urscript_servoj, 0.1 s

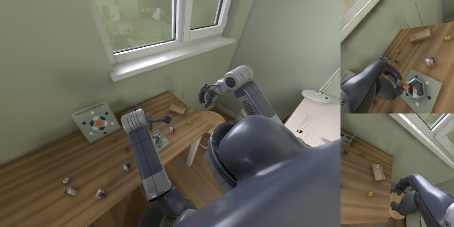R joints 107 67 -62 115 67 -88 16, 347 -480 922, 0 0 -100, 94 -35 0, 23, tips 15 28 125, 24 66 125, 7 66 125, -10 40 66, -21 39 59. L joints -91 66 69 87 -52 -72 -17, 429 -177 846, 0 0 -100, -87 50 0, 11, tips 15 -32 124, 24 -61 126, 6 -55 126, -10 -43 56, -22 -42 51. Torso joints 465. Base. Camera 95 -53 1327, 55 -42 -72, -61 -79 0
servoj([1.8592, 1.1775, -1.0846, 2.0006, 1.1660, -1.5352, 0.2756]) # right
rq_move(193) # right
set_thumb([0.015, 0.028, 0.125]) # right
set_index([0.024, 0.066, 0.125]) # right
set_middle([0.007, 0.066, 0.125]) # right
set_ring([-0.010, 0.040, 0.066]) # right
set_little([-0.021, 0.039, 0.059]) # right
servoj([-1.5864, 1.1461, 1.2085, 1.5154, -0.9139, -1.2569, -0.2998]) # left
rq_move(224) # left
set_thumb([0.015, -0.032, 0.124]) # left
set_index([0.024, -0.061, 0.126]) # left
set_middle([0.006, -0.055, 0.126]) # left
set_ring([-0.010, -0.043, 0.056]) # left
set_little([-0.022, -0.042, 0.051]) # left
set_torso([0.465])
set_base([0.000, 0.000, 0.0000])

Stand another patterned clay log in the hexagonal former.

set_thumb([0.015, 0.027, 0.125]) # right
set_little([-0.021, 0.040, 0.059]) # right
servoj([-1.5900, 1.1360, 1.2147, 1.5228, -0.8963, -1.2514, -0.3130]) # left
rq_move(255) # left
set_thumb([0.015, -0.040, 0.122]) # left
set_index([0.023, -0.056, 0.124]) # left
set_middle([0.006, -0.051, 0.123]) # left
set_ring([-0.011, -0.043, 0.056]) # left
set_little([-0.021, -0.041, 0.051]) # left
